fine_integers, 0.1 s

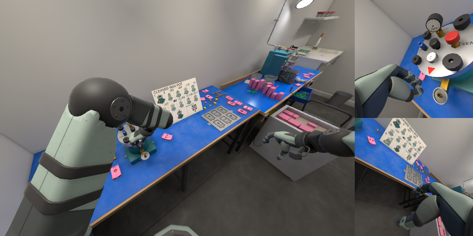R 444 -365 1077, 0 -1 -100, 98 17 0, 65, tips 13 1 105, 20 78 106, 6 78 106, -8 34 56. L 469 221 1004, -1 1 -100, 21 -98 -1, 4, tips 13 -29 104, 20 -45 106, 6 -47 106, -9 -35 48. Base. Camera 138 4 1501, 74 6 -67, 8 -100 0
44367,-36452,107651,20140,23986,-143,6452,1263,75,10454,2005,7790,10572,552,7784,10553,-809,3390,5563,46929,22089,100357,-31165,-3266,90,419,1281,-2888,10428,2048,-4484,10567,563,-4651,10581,-851,-3535,4814,0,0,0

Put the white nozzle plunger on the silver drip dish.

44284,-36453,107690,20133,23985,-144,6483,1275,64,10448,2001,7806,10570,548,7800,10555,-791,3373,5497,47017,21467,96490,-30903,-4807,28,0,1312,-3593,10222,1990,-4284,10498,502,-4088,10281,-850,-3608,4738,8,12,1
